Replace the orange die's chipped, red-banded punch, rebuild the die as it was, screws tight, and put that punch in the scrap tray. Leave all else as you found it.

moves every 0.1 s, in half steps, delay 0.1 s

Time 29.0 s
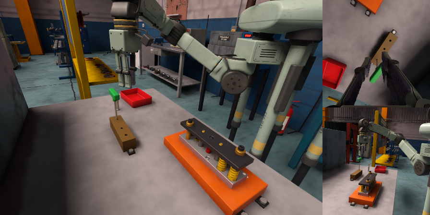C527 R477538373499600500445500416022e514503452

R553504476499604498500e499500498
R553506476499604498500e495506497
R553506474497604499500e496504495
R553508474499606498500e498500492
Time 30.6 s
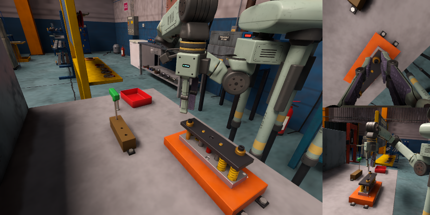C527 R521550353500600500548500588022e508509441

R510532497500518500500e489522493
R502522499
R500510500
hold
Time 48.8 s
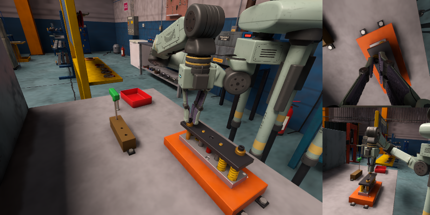C527 R524557352500600500599500511010e500526434

R502500499500520500510
R502500499500544500507
R500500500500576500500e514462518
R500500500499602498500
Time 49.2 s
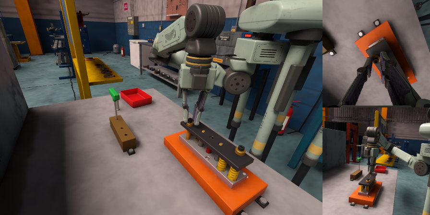C527 R524557352500600500600500490018e500524434

R501500502499612498500
R501500502500614500500
R498500501500614500500e514472512
R500500500499612498500e506488506
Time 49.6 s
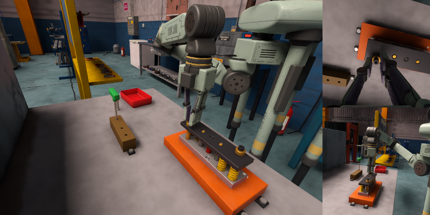C527 R524557352500600500561501421018e505513439

R500500500499614498500e501498504
R500500500500614500500e496506499
R500500500500612500500e500500500
R500500500500614500500e500500500
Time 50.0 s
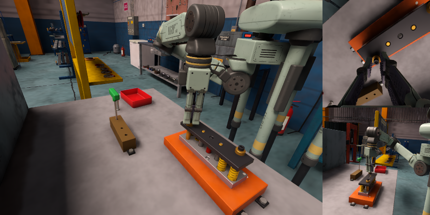C527 R524557352500600500493500400018e506512439

R500500500500614500500e497508497
R500500500499614498500e500502500
R500500500499614498500e501498502
R500500500500612500500e500498500
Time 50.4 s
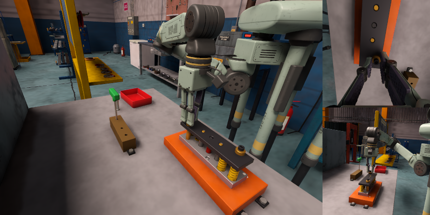C527 R524557352500600500415500448018e506512439

R502500499500610500500e499500498
R500500500500610500500e499502498
R500500500500614500500e499502498
R499500498499616498500e503496501
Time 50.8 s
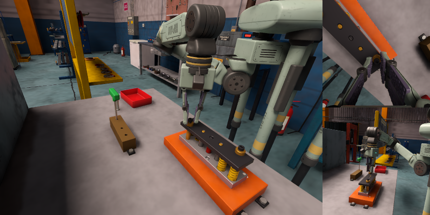C527 R524557352500600500404500527018e506512439

R499500498499612498500e500498500
R500500500500612500500e497506497
R500500500500614500500e500500500
R500500500500616500500e500502500
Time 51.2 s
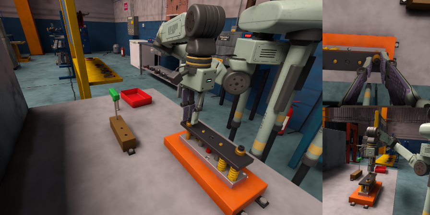C527 R524557352500600500455500589018e505512439

R498500501499616498500e503494501
R500502500499606498500e500500500
R500500500500566500500
R500500500500524500500
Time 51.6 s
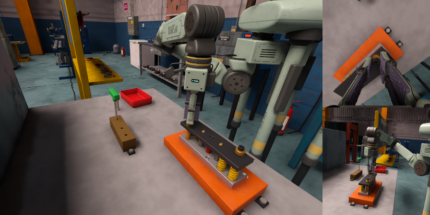C527 R524557352500600500531500595018e506512439

hold
hold
R500500500500484500482
R500500500500464500500e489522491
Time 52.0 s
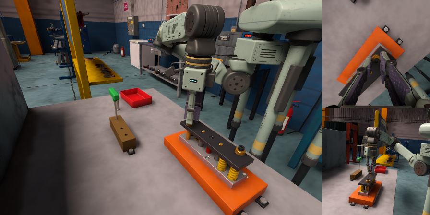C527 R524557352500600500535500594018e506512439

R500500500500432500500
R500500500500404500500
R502500499501392502500e487532485
R502500499501388502500e492518490
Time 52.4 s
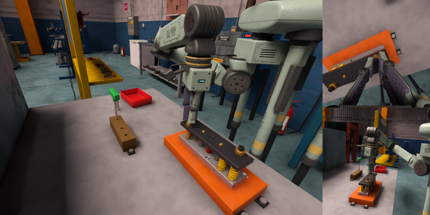C527 R524557352500600500480500598011e503518437

R502500499500386500500e499502498
R500500500500384500500e498502501
R500500500500386500500e500500500
R500500500500386500500e501498502
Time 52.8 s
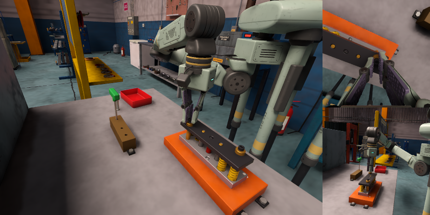C527 R524557352500600500413500550010e502520436

R500500500500390500500e499502498
R500500500498388501500e501500502
R500500500498386501500e500502500
R500500500501388502500e500500500
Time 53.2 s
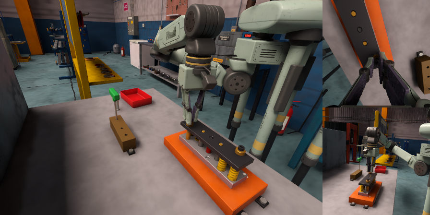C527 R524557352500600500405500470010e502520436

R500498500501388502500e502496499
R499498498500386500500e499500498
R499496498500386500500e501496502
R499496498498386501500e500500500
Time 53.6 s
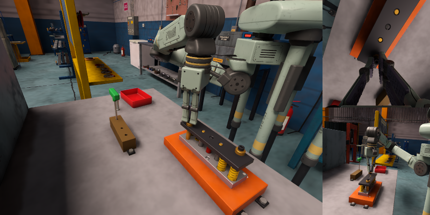C527 R524557352500600501459501409010e502520436

R499496498498390501500e500500500
R499496498498386501500e502496499
R501496497498388501500e499502498
R501496497498388501500e500500500
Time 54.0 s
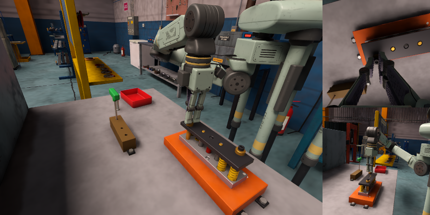C527 R524557352500600500540500408010e502520436

R501496497498386501500e499500498
R502496499500388500500e500498500
R502500499500394500500
R500500500500410500500e490528489
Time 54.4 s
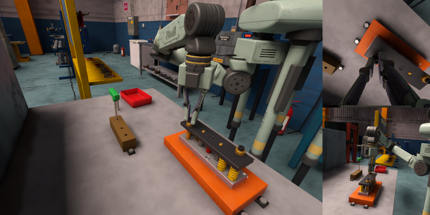C527 R524556352500600500594500466010e502520436

R500500500500442500500
hold
hold
hold
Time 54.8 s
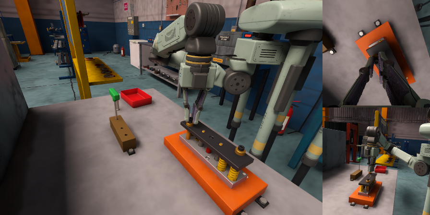C527 R524556352500600500600500500010e500524434

R500500500500484500512
R500500500500472500500
R502500499499478498500
R500500500500492500500
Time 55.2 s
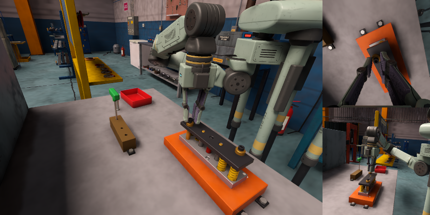C527 R524556352500600500599500512021e500526434

hold
hold
hold
R498490501500518500500
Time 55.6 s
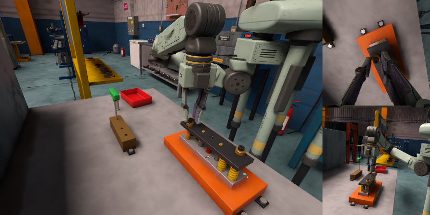C527 R524556352500600500599500514022e500526433

R500478500500540500500
R503470497500570500500
R508468491500594500500
R512474486499604498500e528432503
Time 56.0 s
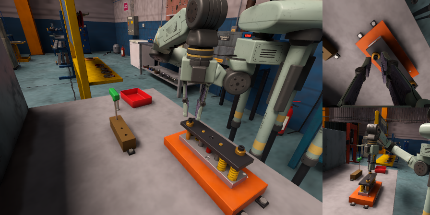C527 R525552351500600500597500476022e502520434

R518482479499608498500e528436497
R521488474500614500500e518460484
R523492474500612500500e505488471
R523494474499612498500e500500466
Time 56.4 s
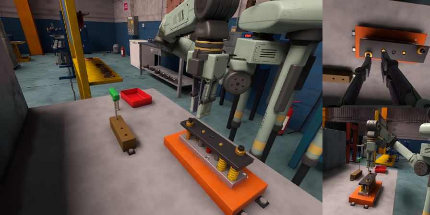C527 R529548347500600500550500413022e507508433

R523494474499612498500e497504465
R523496474500612500500e499502465
R523500474500610500500e500500468
R523500474500610500500e500502466
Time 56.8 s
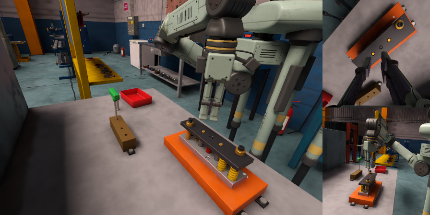C527 R534547341500600500470500405022e507508425

R525500473499614498500e500504466
R525500473499612498500e504500467
R523502474500610500500e505498469
R523502474500610500500e503504465
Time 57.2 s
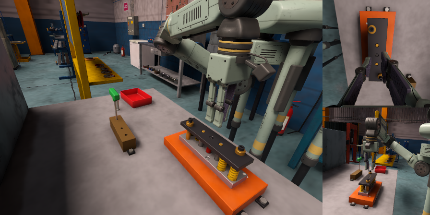C527 R539547335500600500410500457022e507508418

R522504472500612500500e501508466
R523506474500614500500e507498470
R524506475500610500500e506498473
R523508474500610500500e503506470
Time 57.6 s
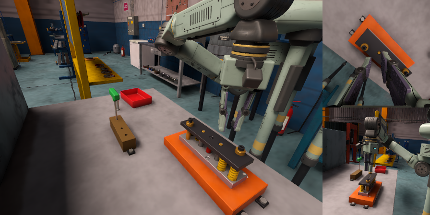C527 R543548330500600500404500528022e508509411

R523510474500612500500e505502471
R521514474500614500500e505506471
R518518479500614500500e501514472
R512526486500608500500e499512484
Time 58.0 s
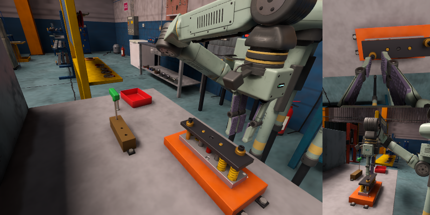C527 R549550324500600500464500593022e510509404

R508530491500602500500e496510495
R503528497498578501500e492518496
R502524499498550501500e492516501
R500514500499524498500
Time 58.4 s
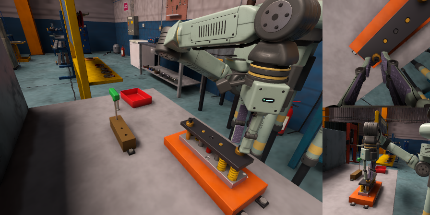C527 R550556323500600500525500597022e509512401

hold
hold
hold
R500500500500484500478
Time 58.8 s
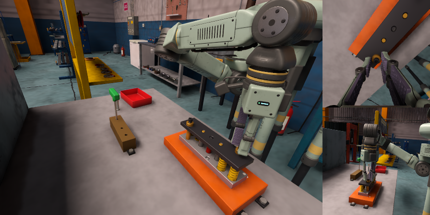C527 R550558323500600500535500594022e508513402

R500500500500464500500
R500500500500432500500
R500498500501404502500
R500500500499390503500e489544480
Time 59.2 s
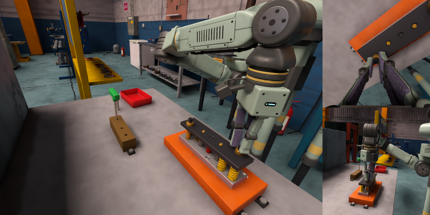C527 R550557323500600500498500600012e508516401

R500500500498388501500e492528490
R500500500500386500500e496514495
R500500500500388500500e501498502
R500500500500386500500e501498502
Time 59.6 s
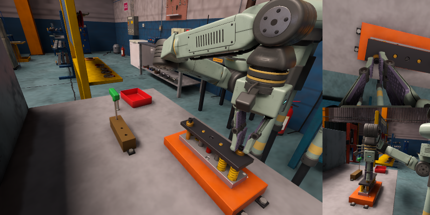C527 R550557323500600500426500567010e506521398

R500500500500384500500e501496502
R500500500500386500500e499502498
R499500498500388500500e501496502
R499500498500388500500e500500500
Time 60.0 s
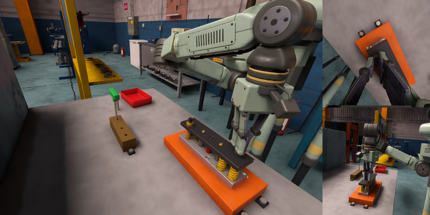C527 R550557323500600500401500489010e506521398

R499500498498388501500e499500503
R499500498498388501500e498504501
R499500498500388500500e501498502
R501500497500388500500e500500500
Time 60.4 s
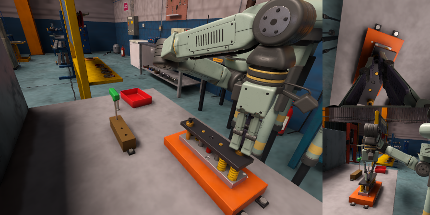C527 R550557323500600500434500425009e506521398

R501500497500388500500e501498502
R501500497500386500500e500500500
R501500497499386498500e501498502
R501500497499388498500e498502501
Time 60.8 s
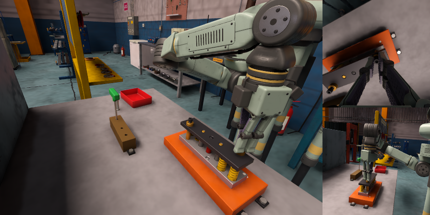C527 R550557323500600500520500402009e506521398

R501500497498386501500e497510497
R502500499498384501500e499504498
R502500499500388500500e499504498
R502500499500386500500e502496499
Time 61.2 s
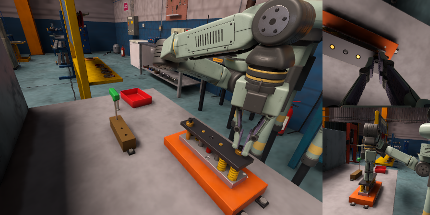C527 R549557323500600500580500440009e506521398

R502500499500390500500
R502500499500404500500
R502500499500424500500
R502500499500458500500
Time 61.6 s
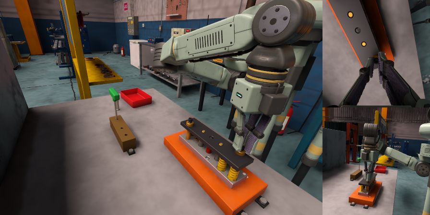C527 R549557323500600500599500515009e506524397

R502500499500484500500
hold
hold
R503500501500516500510
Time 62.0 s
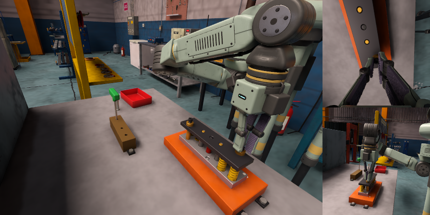C527 R549557323500600500594500534009e506526396

R503500501500536500508
R502500499500568500500
R498502501500596500500
R498500501499612498500e509456522
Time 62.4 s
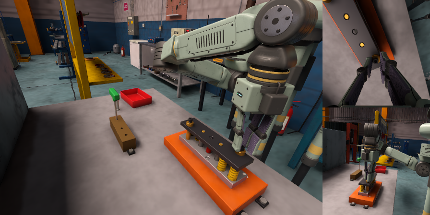C527 R550557323500600500600500508017e506523397

R500500500499612498500
R500500500500612500500
R498500501500614500500e508472512
R498498501499614498500e502488508
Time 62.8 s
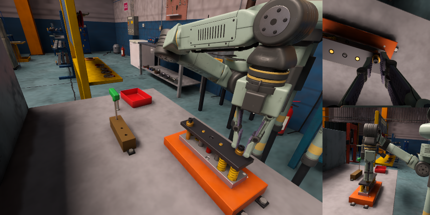C527 R550557323499600500566500425017e508514401

R500500500499616498500e497506499
R502500499499612498500e500500500
R502500499499614498500e500500500
R501500502500614500500e500498500
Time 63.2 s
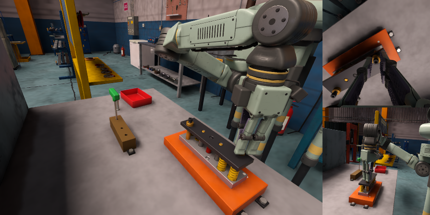C527 R550557323500600500489500401017e509513402

R501502502502614499500e499504498
R500500500502614499500e503496501
R499500498499614498500e501498502
R500500500500612500500e497504499
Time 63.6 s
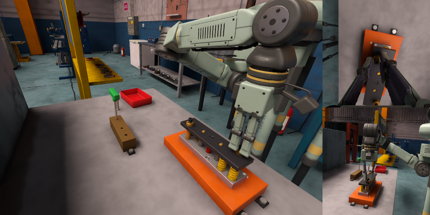C527 R550557323500600500418500442017e509512402

R500500500500612500500e499502498
R502500499500610500500e500500500
R500500500500612500500e503494501
R500500500500612500500e499504498
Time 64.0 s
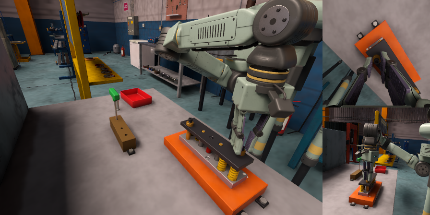C527 R550557323500600500402500521017e509513402

R499500498499614498500e501496502
R499500498499616498500e500500500
R500500500500612500500e500500500
R500500500502610499500e499504498
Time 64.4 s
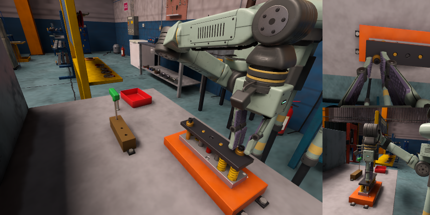C527 R550557323500600500450500587017e509512402

R500500500500610500500e499506496
R500500500500598500500e497508497
R500500500500574500500
R500500500500544500500
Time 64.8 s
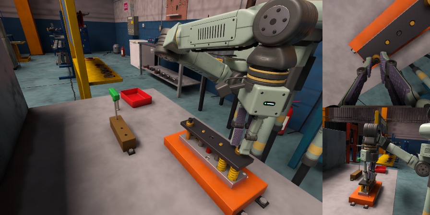C527 R550557323500600500522500597017e508513401

hold
hold
hold
R500500500500484500482
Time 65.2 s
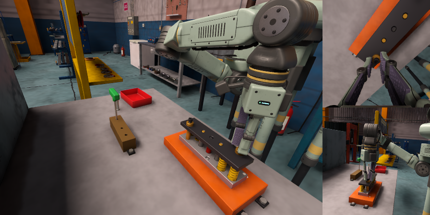C527 R550557323500600500534500594017e509511402

R500500500500464500500
R500500500500432500500e489532487
R500500500500404500500
R500500500500390500500
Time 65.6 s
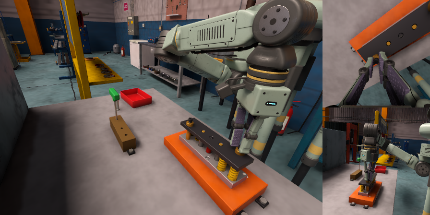C527 R550557323500600500498500600011e508515401

R500500500500388500500
R500500500500388500500e498514492
R500500500500386500500e499504498
R500500500498384501500e501494504
